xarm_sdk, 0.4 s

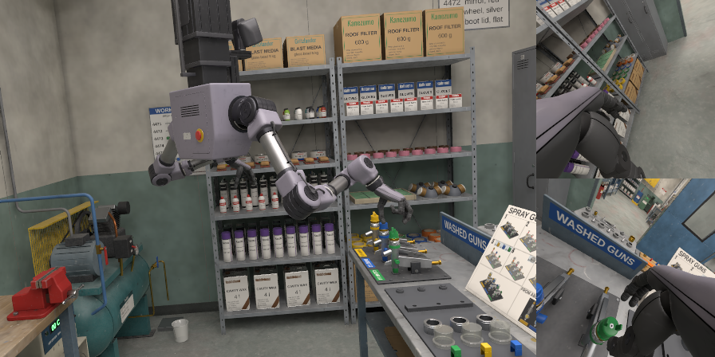R 406 -485 204, 0 0 -100, 65 -76 0, 56, tips 15 11 124, 24 82 125, 5 82 125, -11 40 66, -27 38 60. L 401 362 283, 0 0 -100, -100 0 0, 96, tips 15 12 123, 26 -105 124, 5 -106 125, -16 -106 122, -40 -102 103. Base. Camera -892 -1358 583, 64 76 -13, 76 -65 -8
right.set_servo_cartesian([406.4, -485.1, 204.3, -180.0, -0.2, 40.4])
right.set_gripper_position(493)
right.move_thumb(15.4, 11.3, 123.8)
right.move_index(23.7, 81.9, 125.1)
right.move_middle(5.0, 82.0, 125.1)
right.move_ring(-11.3, 39.9, 65.8)
right.move_little(-27.1, 37.7, 59.6)
left.set_servo_cartesian([400.7, 362.0, 282.6, 180.0, -0.1, -90.0])
left.set_gripper_position(850)
left.move_thumb(15.0, 12.0, 123.1)
left.move_index(25.9, -105.4, 124.4)
left.move_middle(5.0, -106.2, 125.3)
left.move_ring(-16.1, -106.3, 121.7)
left.move_little(-39.7, -102.0, 103.2)
base.move(0.0, 0.0, 0.0)

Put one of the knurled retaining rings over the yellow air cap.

right.set_servo_cartesian([348.7, -567.7, 178.6, -179.8, 0.2, 23.1])
right.set_gripper_position(497)
right.move_thumb(15.4, 11.0, 123.8)
right.move_index(23.3, 82.1, 125.1)
right.move_middle(5.0, 82.6, 125.1)
right.move_ring(-11.5, 40.3, 65.2)
right.move_little(-27.3, 37.7, 59.6)
left.set_servo_cartesian([400.7, 362.2, 282.7, 180.0, 0.0, -90.0])
base.move(-0.1, -0.1, 0.0)
